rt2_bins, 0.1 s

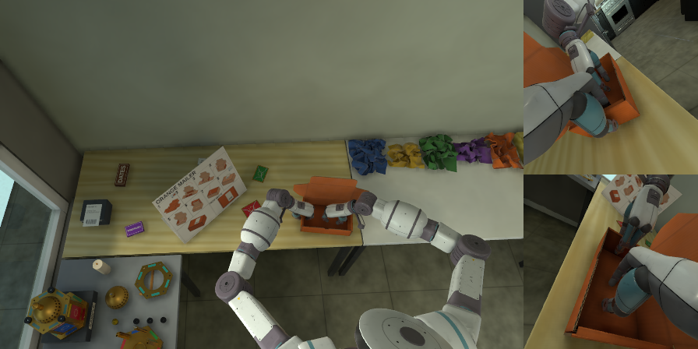R 688 -114 823, -1 0 -100, 44 90 -1, 19, tips 22 29 153, 23 82 153, 9 54 92. L 726 25 844, 4 -7 -100, 21 98 -6, 6, tips 21 -39 153, 23 -77 155, 9 -52 79. Base. Camera 88 345 2578, 47 -9 -88, -20 -98 -1

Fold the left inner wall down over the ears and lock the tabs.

0 128 128 128 128 128 128 208 128 128 128 128 128 128 128 128 128 128 128 128 128 128 128 241 128 128 128 128 128 128 128 128 129 128 128 128
